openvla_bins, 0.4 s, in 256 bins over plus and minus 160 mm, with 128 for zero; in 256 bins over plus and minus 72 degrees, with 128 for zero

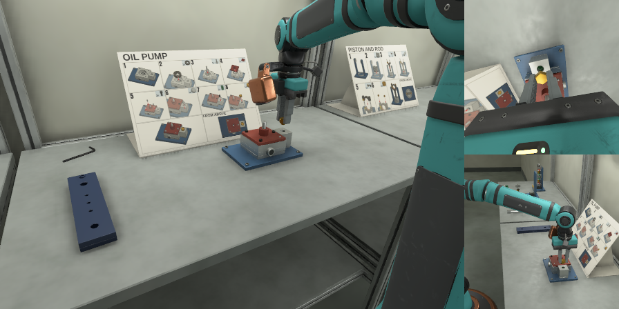R 151 -107 830, -4 89 45, 48 41 -77, 21. Camera 375, 3 -89 -45

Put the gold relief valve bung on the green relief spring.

128 130 130 128 128 128 0
